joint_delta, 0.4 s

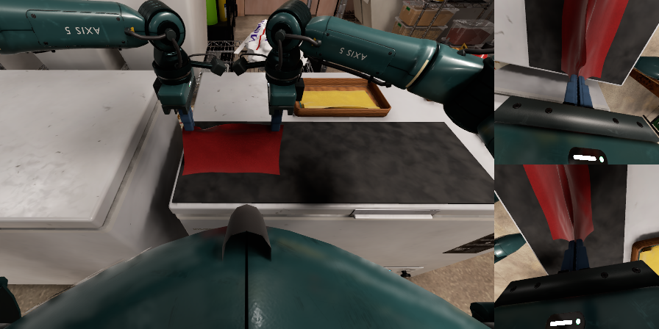R joints 86 22 -82 87 -94 96 156, 492 -69 946, 0 0 -100, 100 -3 0, 2. L joints 106 31 -110 92 -76 78 146, 494 139 945, 0 0 -100, -100 1 0, 2. Torso joints 367. Base. Head 0 52. Camera 104 0 1288, 61 0 -79, 0 -100 0

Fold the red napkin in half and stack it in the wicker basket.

R539492507479535524487498 L537495506485534529486498 E500500
